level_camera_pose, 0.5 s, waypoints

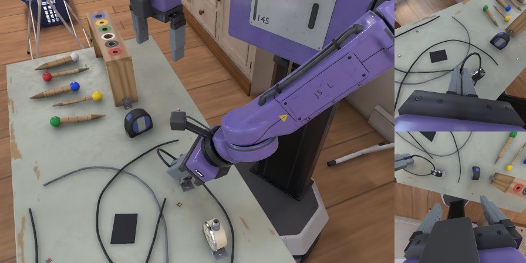R -79 385 642, 0 100 0, -76 0 65, 94. L -40 539 433, -58 77 27, 40 -2 92, 6. Base. Camera 681, 0 71 71, 100 0 0
R480596410500600500424500565094 L490635358442577527540498592006 B500500500

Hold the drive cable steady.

L492634371415552505506500600000
